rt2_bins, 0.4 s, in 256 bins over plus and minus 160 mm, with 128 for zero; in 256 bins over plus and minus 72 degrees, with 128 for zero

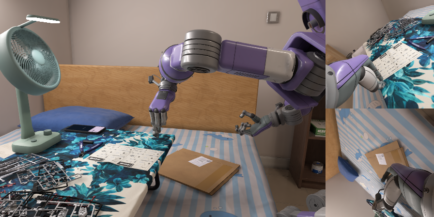R 483 52 246, 63 73 25, 29 7 -95, 23, tips 17 21 107, 17 73 108, 6 43 74, -10 40 66. L 457 472 282, 0 0 -100, 62 -79 0, 0, tips 15 -36 124, 17 -54 126, 6 -44 64, -10 -42 57. Camera -267 903 563, 82 -51 -24, -53 -85 1

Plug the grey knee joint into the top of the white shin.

0 128 128 128 128 128 128 195 128 128 128 128 128 128 128 128 128 128 128 128 158 114 157 128 128 95 255 128 128 128 128 128 128 128 128 128 128 128 128
